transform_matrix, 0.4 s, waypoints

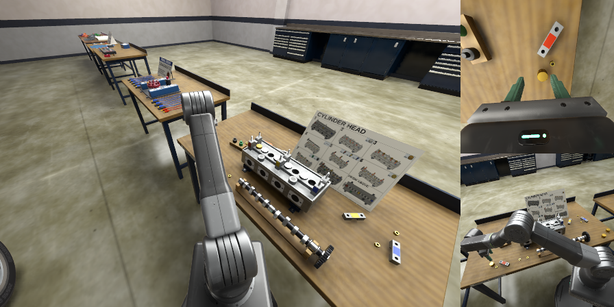R 757 115 105, 0 0 -100, -62 79 0, 55. Base. Camera -83 -1 703, 75 -2 -66, -2 -100 0
matrix: -0.787 -0.617 -0.004 0.757 -0.617 0.787 -0.005 0.115 0.006 -0.002 -1.000 0.105; gripper: 0.055
base: 0.000 0.000 0.000

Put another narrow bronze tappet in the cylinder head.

matrix: -0.782 -0.623 -0.001 0.770 -0.623 0.782 0.003 0.144 -0.001 0.003 -1.000 0.065
